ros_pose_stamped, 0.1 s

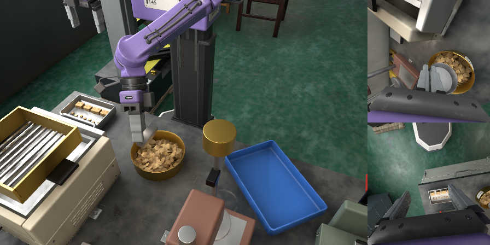R 429 -133 246, 0 0 -100, 0 100 0, 94. L 698 207 123, 49 27 -83, -81 -21 -55, 7. Camera 1101 538 668, -64 -32 -70, -42 91 -3
right_pose: {position: {x: 0.4289, y: -0.1331, z: 0.2464}, orientation: {x: 0.000, y: 1.000, z: 0.000, w: 0.001}}
right_gripper: {position: 0.0940}
left_pose: {position: {x: 0.6984, y: 0.2072, z: 0.1233}, orientation: {x: -0.768, y: 0.571, z: -0.123, w: 0.264}}
left_gripper: {position: 0.0066}

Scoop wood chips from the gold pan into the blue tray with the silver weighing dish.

right_pose: {position: {x: 0.4288, y: -0.1330, z: 0.2464}, orientation: {x: 0.000, y: 1.000, z: 0.001, w: 0.001}}
left_pose: {position: {x: 0.7016, y: 0.2384, z: 0.1136}, orientation: {x: -0.623, y: 0.672, z: -0.065, w: 0.394}}
left_gripper: {position: 0.0000}
